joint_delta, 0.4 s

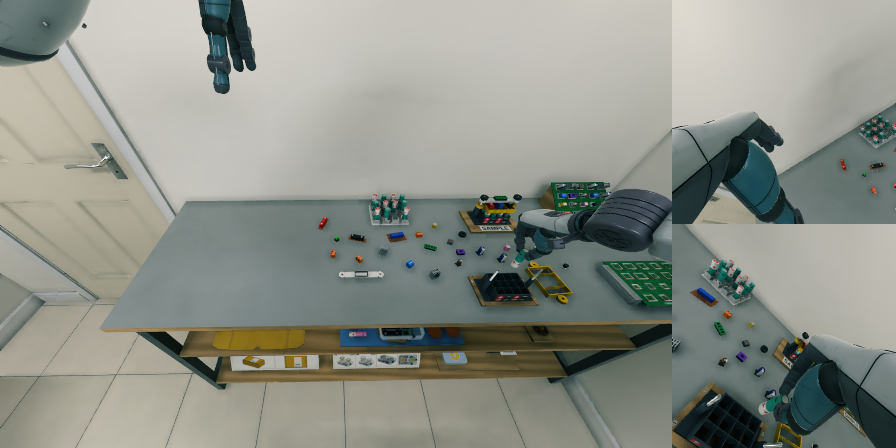R joints 54 90 -49 119 49 -51 39, 594 -522 144, 1 -20 -98, 100 4 0, 3, tips 21 42 152, 24 75 154, 9 56 78. L joints 111 42 -50 113 69 -111 57, 655 159 553, 0 0 -100, -100 0 0, 119, tips 21 14 152, 30 -130 154, 6 -130 154. Torso joints 496. Base. Camera 186 -2 647, 72 -1 -70, -2 -100 0

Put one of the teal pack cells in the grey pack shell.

R484523487502485521532497t502513496i502487496m500500500 L500500500501500499500500 B500500500
